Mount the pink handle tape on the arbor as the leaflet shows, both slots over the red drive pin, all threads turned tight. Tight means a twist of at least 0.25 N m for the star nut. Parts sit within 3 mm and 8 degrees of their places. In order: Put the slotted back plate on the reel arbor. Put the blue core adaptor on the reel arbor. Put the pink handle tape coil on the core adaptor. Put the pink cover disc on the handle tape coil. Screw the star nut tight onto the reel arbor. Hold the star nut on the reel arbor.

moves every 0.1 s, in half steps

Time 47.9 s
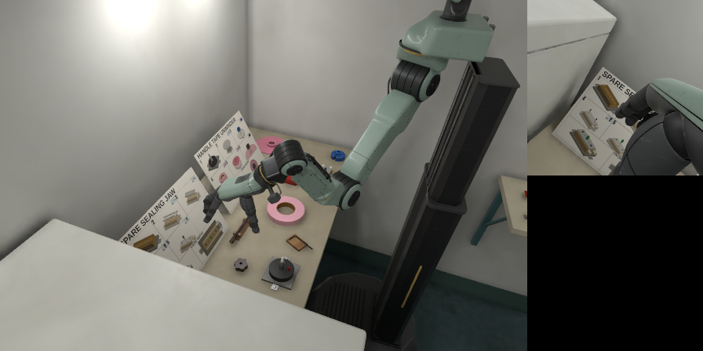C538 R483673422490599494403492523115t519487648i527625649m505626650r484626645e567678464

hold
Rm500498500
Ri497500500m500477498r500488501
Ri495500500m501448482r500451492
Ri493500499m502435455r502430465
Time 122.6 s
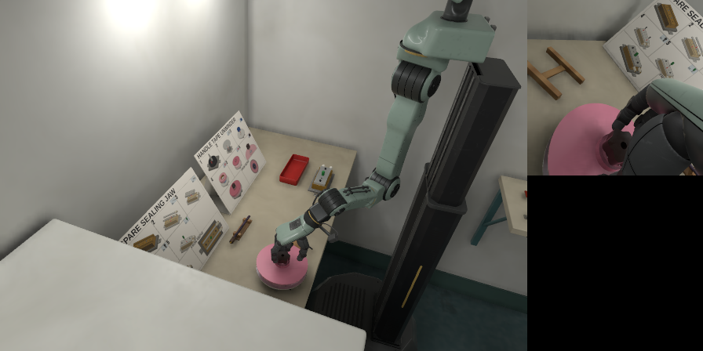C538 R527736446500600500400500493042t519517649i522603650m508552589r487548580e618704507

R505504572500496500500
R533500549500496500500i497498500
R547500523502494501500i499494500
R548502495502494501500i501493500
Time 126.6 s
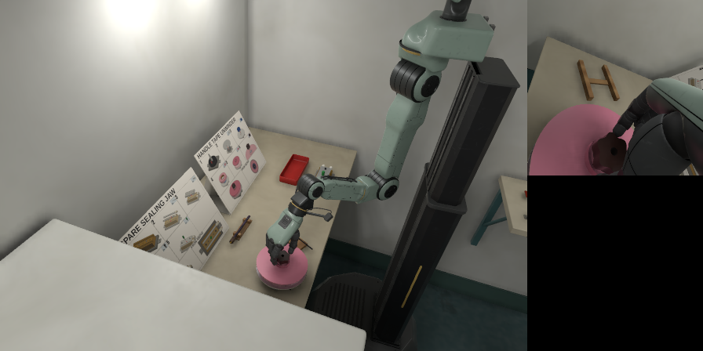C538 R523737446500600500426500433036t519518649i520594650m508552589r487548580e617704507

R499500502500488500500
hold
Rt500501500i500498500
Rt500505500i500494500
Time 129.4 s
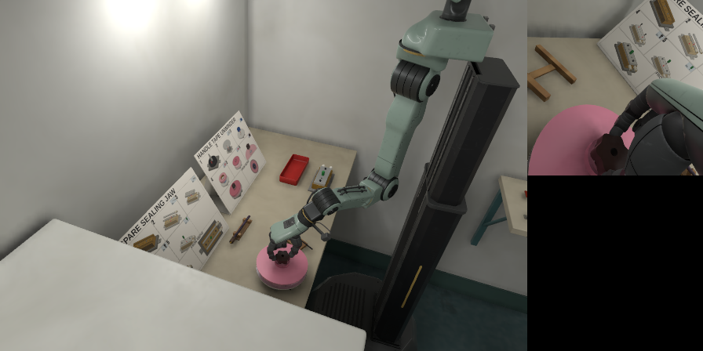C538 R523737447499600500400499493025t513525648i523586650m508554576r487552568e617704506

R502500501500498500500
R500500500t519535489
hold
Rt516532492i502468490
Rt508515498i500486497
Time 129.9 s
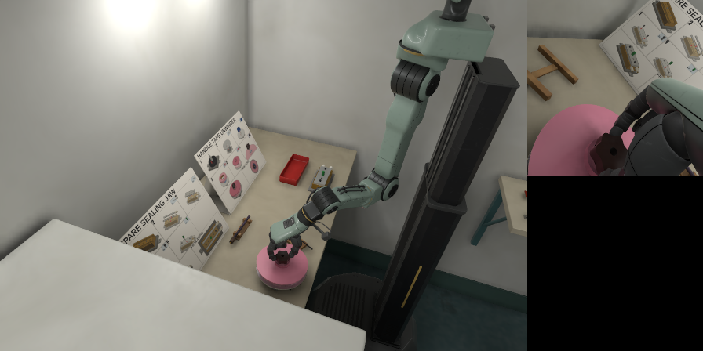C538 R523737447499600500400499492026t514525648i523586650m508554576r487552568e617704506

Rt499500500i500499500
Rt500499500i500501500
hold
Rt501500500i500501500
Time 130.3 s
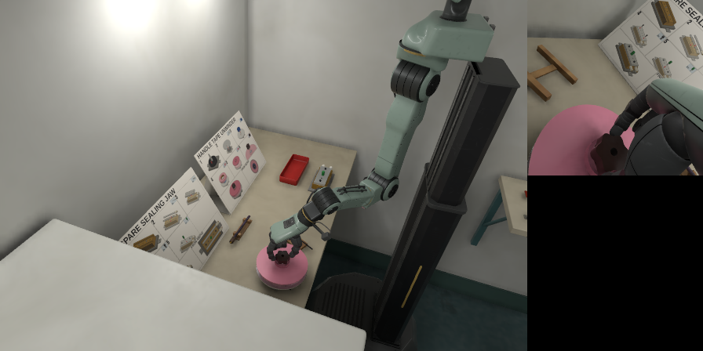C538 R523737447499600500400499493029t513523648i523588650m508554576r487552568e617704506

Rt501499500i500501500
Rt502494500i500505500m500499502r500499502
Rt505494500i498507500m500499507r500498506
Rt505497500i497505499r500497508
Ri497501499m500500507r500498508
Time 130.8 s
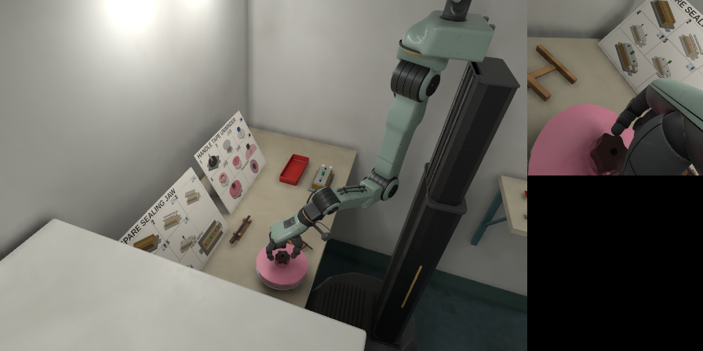C538 R523737447499600500400499494037t517518648i522595650m508553582r487549573e617704506

Ri498498500m500500507r500499506
Rt501501500
Rm500500504r500500502
hold
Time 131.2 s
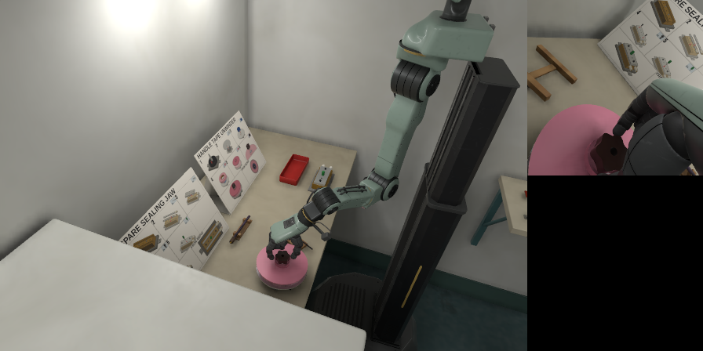C538 R523737447499600500400499494035t519519648i520593650m508552589r487548579e617704506

Ri500501500
R500492500t501496501i500505500
R500482500t501500501i500501500
R504466500497500501500t501497500i500503500
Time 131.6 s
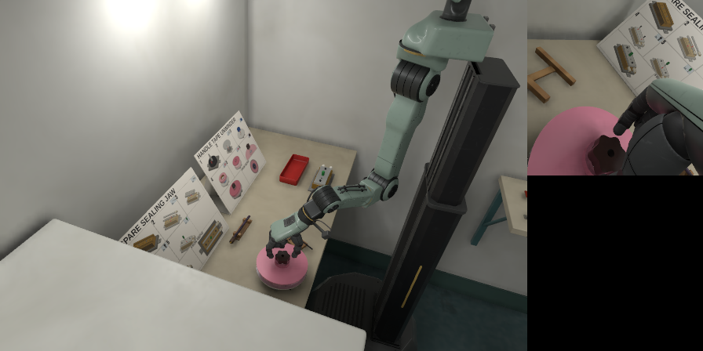C538 R523734447499600499400499494038t520517649i520595650m508552589r487548579e616704506

R510450498494500499500t500495500i500505500
R523444497486500498500t500491500i500509500
R535446496475500498500t500491500i500509500
R545448496469500497500
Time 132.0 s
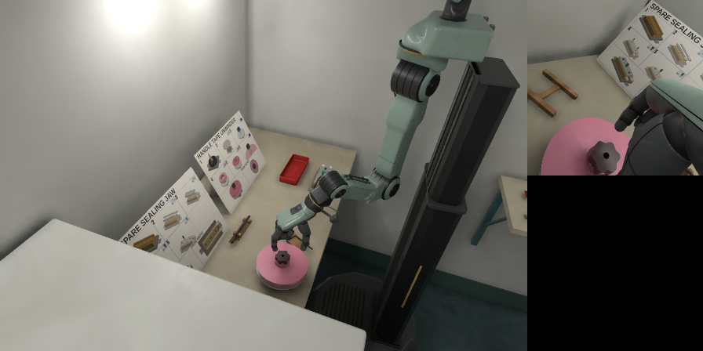C538 R529723445500599485400499494051t520508649i520604650m508553589r487548579e618704508

R551450494467500496500
R551454494467500496500
R549456493469500497500
R539466495475498498500
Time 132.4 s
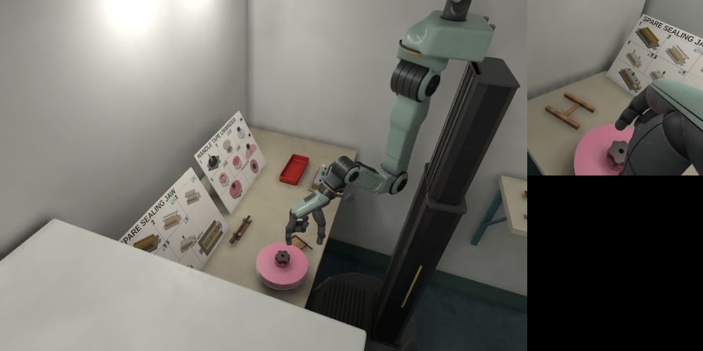C538 R540712443501593462400499494053t520507649i520606650m508553589r487548579e628704515

R525478498482498496500
R512488499490500498500
hold
hold
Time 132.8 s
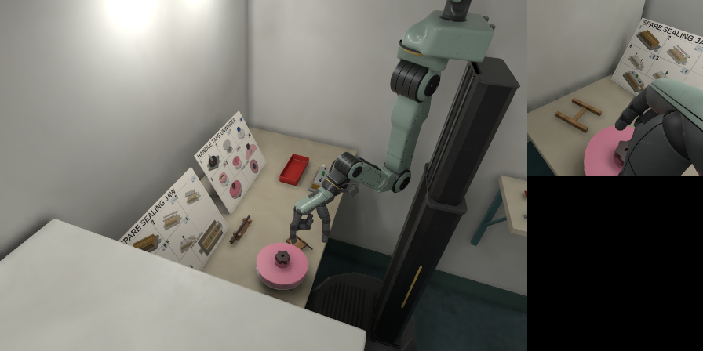C538 R542710442502590456400500494053t520507649i520606650m508553589r487548579e631703517

hold
hold
R502500501
hold
hold
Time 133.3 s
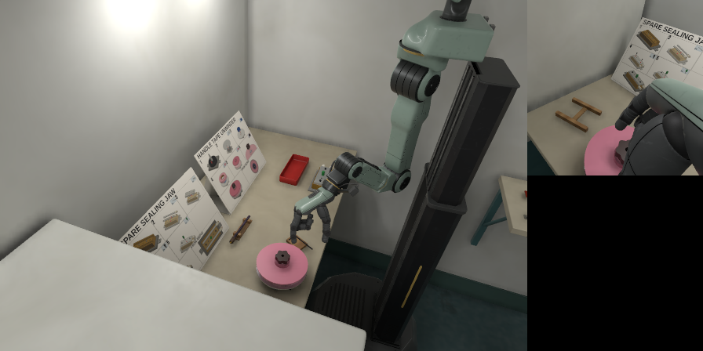C538 R542710442502590456400500494053t520507649i520606650m508553589r487548579e631703517

hold
hold
hold
hold
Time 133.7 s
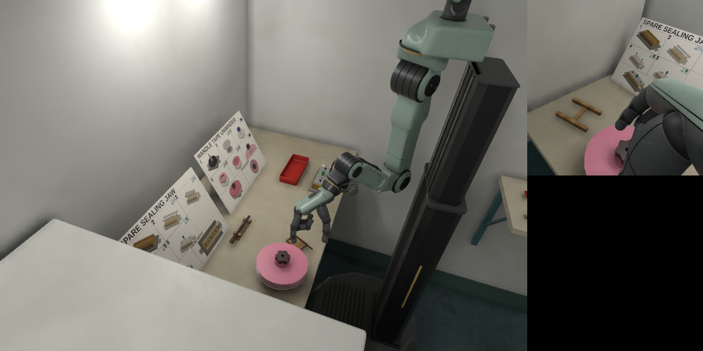C538 R542710442502590456400500494053t520507649i520606650m508553589r487548579e631703517

hold
hold
hold
hold
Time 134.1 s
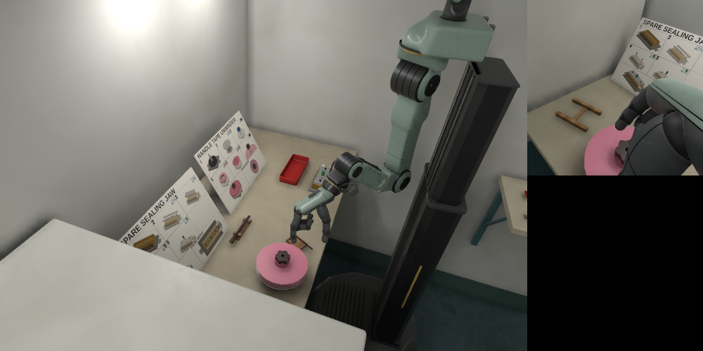C538 R542710442502590456400500494053t520507649i520606650m508553589r487548579e631703517

done
